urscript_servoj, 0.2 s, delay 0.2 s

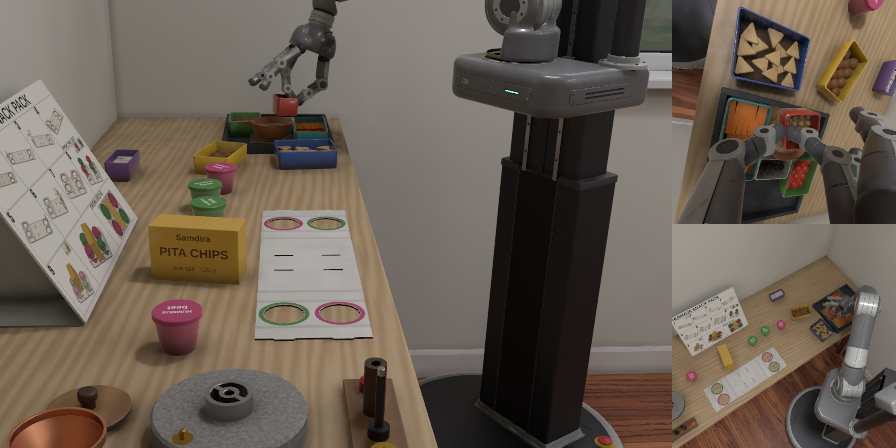R joints 70 38 -15 103 31 56 -116, 247 -529 139, 39 4 -92, 89 -26 37, 0, tips 0 -10 175, 30 94 176, 0 10 177, -30 106 171. Torso joints 885. Base. Camera 1252 1099 521, -53 -77 -35, -83 56 2
servoj([1.2195, 0.6706, -0.2618, 1.8036, 0.5343, 0.9856, -2.0246])
rq_move(255)
set_thumb([0.000, -0.010, 0.175])
set_index([0.030, 0.094, 0.176])
set_middle([0.000, 0.010, 0.177])
set_ring([-0.030, 0.106, 0.171])
set_torso([0.885])
set_base([0.000, 0.000, 0.0000])

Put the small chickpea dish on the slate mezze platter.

servoj([1.2902, 0.8181, -0.2994, 1.5290, 0.5038, 1.0962, -1.9291])
rq_move(254)
set_thumb([0.000, 0.013, 0.163])
set_middle([0.000, -0.024, 0.157])
set_ring([-0.030, 0.108, 0.171])
